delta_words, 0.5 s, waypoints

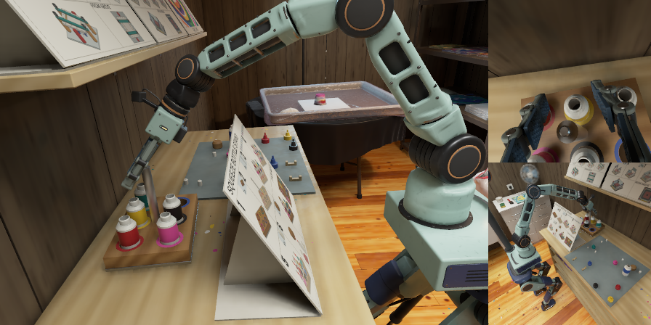R -287 319 700, -62 78 -10, -13 2 99, 60. Base. Camera 1342, -3 40 92, 100 7 0

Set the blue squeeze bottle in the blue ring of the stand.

R right 16 up 33 away 104 tipnear 2 cw 14 tipright 3 B500500500
